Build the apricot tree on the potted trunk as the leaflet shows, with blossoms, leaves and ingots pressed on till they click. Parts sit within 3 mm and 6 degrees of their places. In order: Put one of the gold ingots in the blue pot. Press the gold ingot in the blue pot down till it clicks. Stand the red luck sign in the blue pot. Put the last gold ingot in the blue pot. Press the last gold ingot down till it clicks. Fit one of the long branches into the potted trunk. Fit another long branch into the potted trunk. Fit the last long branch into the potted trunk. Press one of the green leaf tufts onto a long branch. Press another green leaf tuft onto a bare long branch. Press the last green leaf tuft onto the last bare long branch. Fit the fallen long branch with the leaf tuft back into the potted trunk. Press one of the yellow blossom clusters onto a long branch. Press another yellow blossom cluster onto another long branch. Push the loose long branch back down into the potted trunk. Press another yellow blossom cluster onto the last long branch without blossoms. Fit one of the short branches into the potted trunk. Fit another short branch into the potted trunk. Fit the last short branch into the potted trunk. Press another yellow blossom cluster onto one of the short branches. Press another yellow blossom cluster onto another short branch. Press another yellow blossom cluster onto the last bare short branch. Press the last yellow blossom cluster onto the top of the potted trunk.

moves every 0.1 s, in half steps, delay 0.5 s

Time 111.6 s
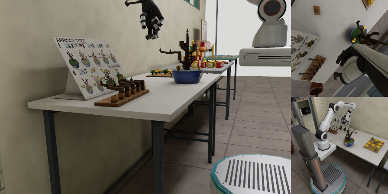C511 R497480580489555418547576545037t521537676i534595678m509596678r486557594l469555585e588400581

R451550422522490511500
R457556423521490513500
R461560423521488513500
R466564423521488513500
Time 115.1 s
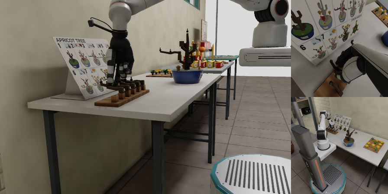C511 R461536510484591462504539592021t521545676i534588678m508586678r486557594l469555585e569434534

Rt500499500i500496500m500501500
Ri500496500
Ri500495500
Rt500506499i499500500m500496499r500500499l501500499
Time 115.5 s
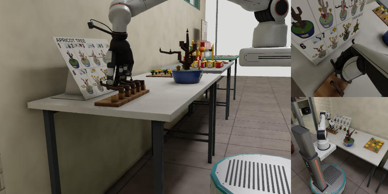C511 R461537510484591462504539592013t522549676i534583678m508582678r486557594l469555585e569435534

Rt501512497i499499499m500494498r500500496l501501497
R504498500t501516496i499497498m500492498l501501496
Rt501513497i499495498r500500496l501501496
Ri499494498m500493497r500500496l501501496
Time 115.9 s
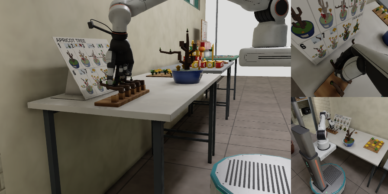C511 R461537510484591462504539592012t522548677i534579678m509582678r486557594l469555585e569435534

Rr500500496
Rr500500496l500501497
Rr499501496l500501497
R502488499t501518494i498491497m499490496r499501496l500501497
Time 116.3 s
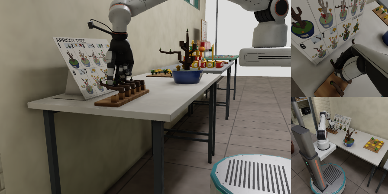C511 R461537510484591462504539592008t522551676i534580678m509580678r486557591l470556581e569434534

R502472499t502523491i497489495m499488494r499501496l500501497
R504452503r500501497l500501497
R507438508500502500500t502524492i498488496m499486494r500502498
R518430520500508500500t502524492r500502498
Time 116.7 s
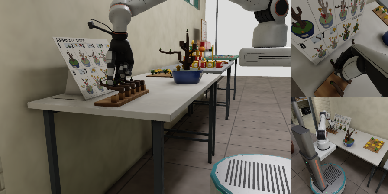C511 R461537510484591462504539592008t522551677i534580678m509580678r486557586l470557577e569434534

R537424534500514500500
R553418548500518500500t502525491r499502499
R562418557500522500500
R565426562501524497500
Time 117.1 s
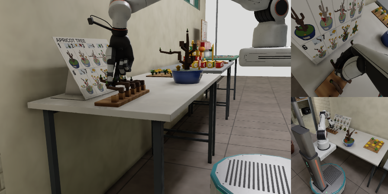C511 R461530510484591462504539592007t522552676i533579677m510580678r486558581l469559573e570429535

R567432561501524497500
R570434564501526497500
R571436565503526496500
R572442567503526496500
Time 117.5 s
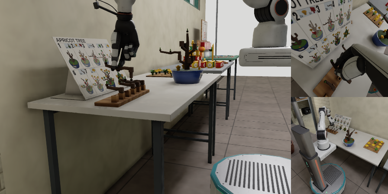C511 R469514518478591464514540591007t522551677i534579678m510579678r486560580l469559572e580409540

R573446569501526497500
R573450569501526497500
R575452572501528497500
R579458575501528497500
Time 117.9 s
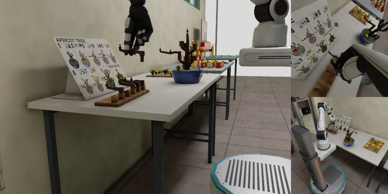C511 R484499532471590468531540586007t522551677i534579678m510579678r485561580l469559572e593393546

R580464577501528497500
R578470578503530496500
R578474578502530495500
R579476579500530496500
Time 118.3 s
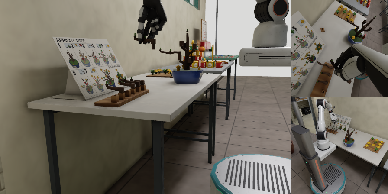C511 R499488547466590474547540579007t522551677i534579678m510579678r485561580l469559572e607383553

R579478579501530497500
R579480579501532497500
R576480579501532497500t503525491i497489496m498486493
R577476580503532496500
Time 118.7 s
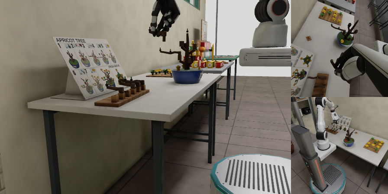C511 R515480564461590482563540567007t522551677i534579678m510579678r485561580l469559572e622376558

R578474578503534496500
R575472577502534499500
R575472577502534499500
R576474579501536497500
